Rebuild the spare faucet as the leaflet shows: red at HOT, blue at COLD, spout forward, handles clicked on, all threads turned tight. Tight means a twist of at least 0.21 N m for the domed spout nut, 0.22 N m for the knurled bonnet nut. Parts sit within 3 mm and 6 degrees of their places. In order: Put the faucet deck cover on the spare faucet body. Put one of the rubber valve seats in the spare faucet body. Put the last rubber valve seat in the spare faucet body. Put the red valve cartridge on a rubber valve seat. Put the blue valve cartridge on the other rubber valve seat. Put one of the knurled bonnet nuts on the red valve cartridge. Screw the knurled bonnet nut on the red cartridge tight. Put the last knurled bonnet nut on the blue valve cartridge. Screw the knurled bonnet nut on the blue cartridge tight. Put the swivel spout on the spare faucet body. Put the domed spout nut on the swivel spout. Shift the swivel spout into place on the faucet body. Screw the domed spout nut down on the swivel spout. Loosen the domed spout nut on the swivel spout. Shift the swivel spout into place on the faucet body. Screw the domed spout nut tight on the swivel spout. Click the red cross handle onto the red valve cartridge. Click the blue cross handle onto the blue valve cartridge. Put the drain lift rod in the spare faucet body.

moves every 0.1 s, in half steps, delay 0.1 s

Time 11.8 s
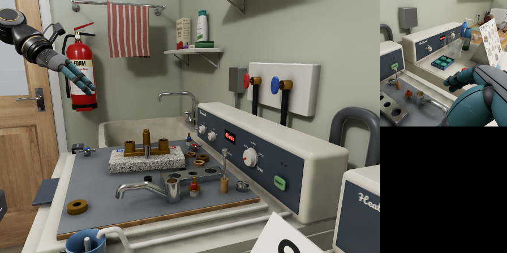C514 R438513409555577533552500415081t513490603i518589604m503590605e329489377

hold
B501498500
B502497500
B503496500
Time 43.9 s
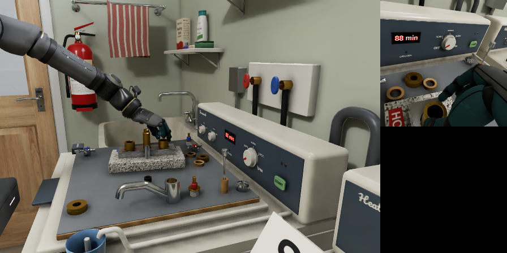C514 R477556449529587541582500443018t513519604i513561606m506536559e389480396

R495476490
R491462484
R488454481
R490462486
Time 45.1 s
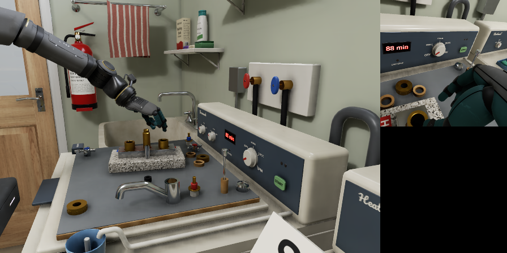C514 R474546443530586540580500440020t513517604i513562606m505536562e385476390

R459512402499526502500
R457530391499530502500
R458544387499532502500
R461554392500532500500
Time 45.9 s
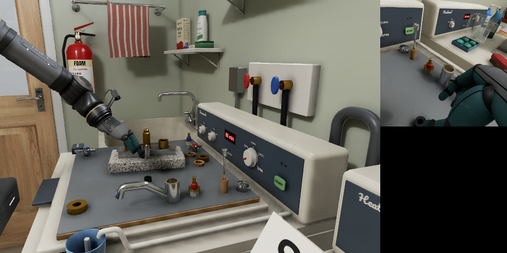C514 R464557414541586529559500419021t513516604i513563606m505536562e377472380

R511540493
hold
hold
hold
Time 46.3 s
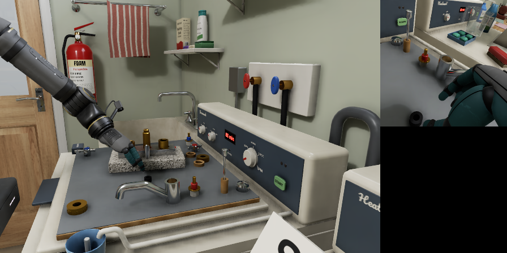C514 R465563412541587528556500417021t513516604i513563606m505536562e380473384

hold
R509516505
R516530510
R522544515
R524550515
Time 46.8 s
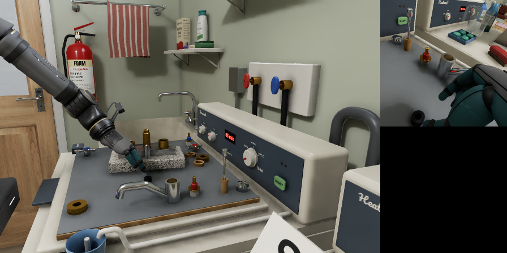C514 R466565413541587528556500417021t513516604i513563606m505536562e382474386

R521544512
R517536511
R511522506
R506512502
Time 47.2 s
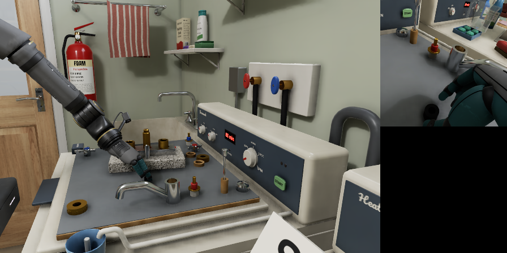C514 R469572415541587528556500417021t513516604i513563606m505536562e387478392

hold
hold
hold
Rt500503500i500496500
R503500499t500506500i500494500
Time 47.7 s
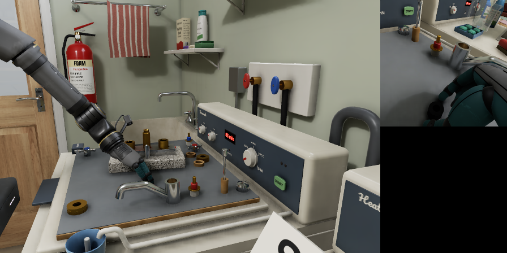C514 R470574416541587528556500417021t513516604i513563606m505536562e388478393

Ri500494500
Rt500505500i500493500
Rt500504500i500493500
Rt500504500i500493500
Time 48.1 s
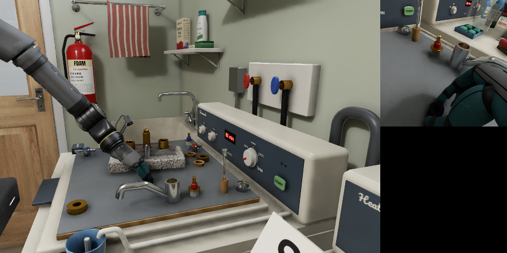C514 R470574416541587528556500417012t513522604i513556606m505536562e388479393

Rt500504500i501493499
Rt500502499i500495498
Rt500507498i501491497m500500499
Rm500500497
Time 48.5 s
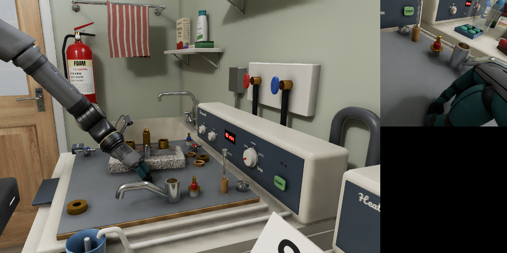C514 R470574416541587528556500417008t513524605i513552606m505536562e388479393

R500496500t500507498i501494498
R500486500500498500500m500500497
R499474502m500500497
R494458511499492502500
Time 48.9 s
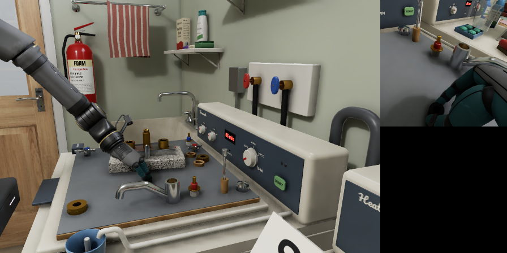C514 R470573416541587528556500417008t513524604i513551605m505537559e388478393

R488448521496484505500
R479438539495476507500t501506499m500500498
R472434554493470508500
R462430569492466510500
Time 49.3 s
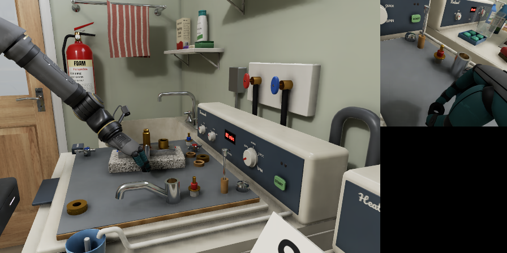C514 R468566419538588529561500421008t513524604i513551605m505537557e384476389

R456430580490464511500
R452436585490462511500
R452444585490464511500
R454458579490466509500
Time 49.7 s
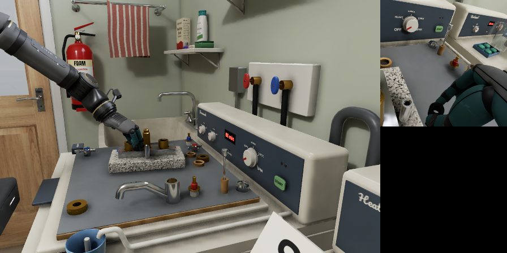C514 R461555431527591531575500434008t513524604i513551605m505537556e379473384

R459474570491470507500
R470498553494478504500
R484516532497486503500
R492518516
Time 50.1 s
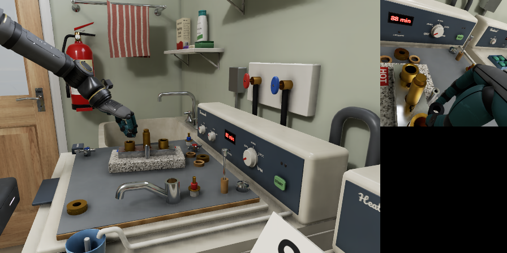C514 R454550442518594530585500447008t513524604i513551605m505537556e378473385

R498512506499496502500
hold
hold
hold
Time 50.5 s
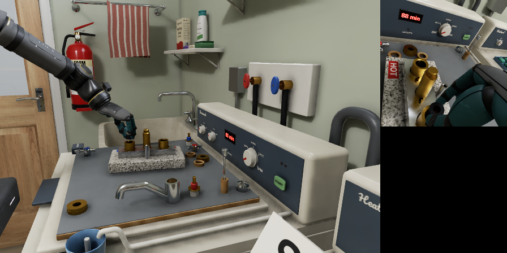C514 R453553444517594529587500451008t513524604i513551605m505537556e378473386

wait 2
R503504497
R504508495
R504512495
R503510497
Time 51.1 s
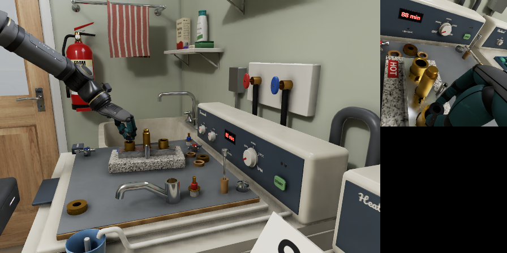C514 R453553444516594529587500451008t513524604i513551605m505537556e378473386

R503510499
hold
R502506501503500497500
R502504501508500496500
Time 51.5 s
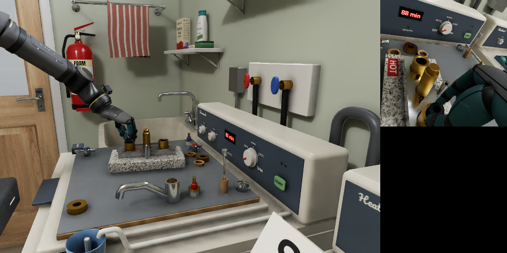C514 R453555444517594529587500450008t513524604i513551605m505537556e379474387

R503504499514500492500t501508498i501493498m500500499
R501506498519500488500t501510497i501492498m500501498
R499508496522500487500t501511497i501491497
R499508496519500488500t501511497i502489497m500501498
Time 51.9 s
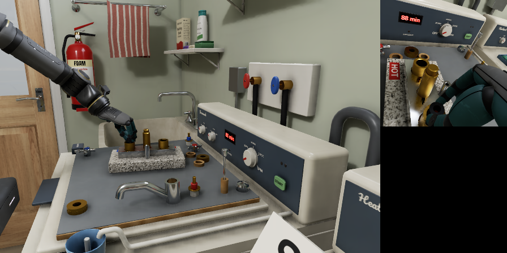C514 R453555444521591536587500451007t513525604i513551606m505537554e378473386

R499508496514500492500t501512497i502487496
Rt500513496i502486495
hold
hold
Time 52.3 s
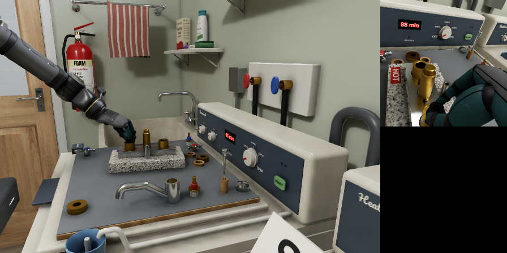C514 R453555444525587543587500451007t514525604i513551606m505538553e376472384

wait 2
Rt499506498i501493498
Rt500499500i500499500
Ri500501500
Rt500498500i500502500
